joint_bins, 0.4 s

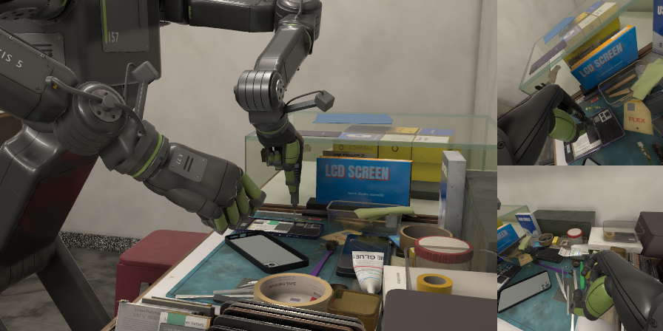R joints 105 86 -145 124 31 -6 92, 370 -243 135, 0 65 -76, 100 0 0, 16, tips 17 25 107, 17 69 108, 6 44 74, -10 40 66, -21 39 59. L joints 84 8 -115 99 -102 106 6, 384 91 93, 8 6 -100, 0 -100 -6, 2, tips 17 -34 124, 16 -56 126, 6 -45 62, -10 -44 55, -20 -38 54. Torso joints 450. Base. Camera 609 -901 349, -29 93 -21, 95 30 -1

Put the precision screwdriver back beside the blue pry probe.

129 128 127 128 129 128 127 43 128 128 128 128 128 128 128 128 128 128 128 128 128 128 128 127 124 132 99 165 126 163 0 128 128 128 128 128 128 128 128 128 128 128 128 128 128 128 128 128 128 128
